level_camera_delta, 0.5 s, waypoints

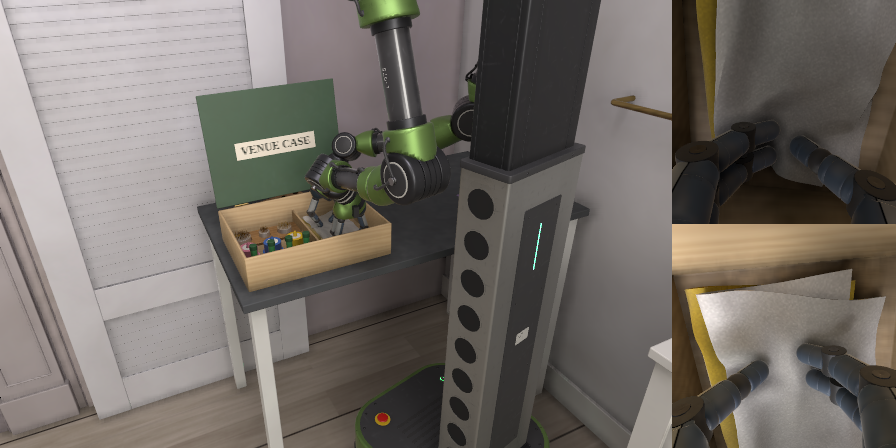R -55 688 1332, -2 100 5, 91 -1 41, 25, tips 0 -21 145, 12 18 146, -12 24 147. L 11 687 1194, -2 100 5, 91 0 41, 8, tips 0 13 145, 12 -12 146, -12 -12 146. Base. Camera 715, -2 46 89, 100 4 0

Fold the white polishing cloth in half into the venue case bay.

R500503500500500500489t500508500i500491499m500501500 L500502500500500500500t500500500i500500500m500500500 B500500500
